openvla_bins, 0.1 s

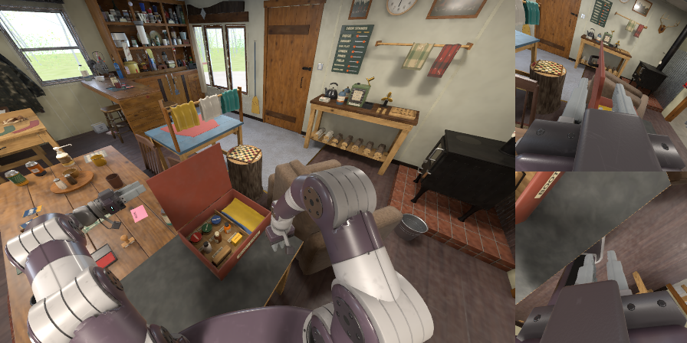R 80 292 680, 0 78 63, 92 -25 31, 21. L -476 62 690, 62 -50 60, 77 25 -58, 40. Base. Camera 897, 0 -77 -63

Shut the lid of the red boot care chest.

128 128 128 128 128 128 56 132 126 131 128 128 128 107 128 128 128
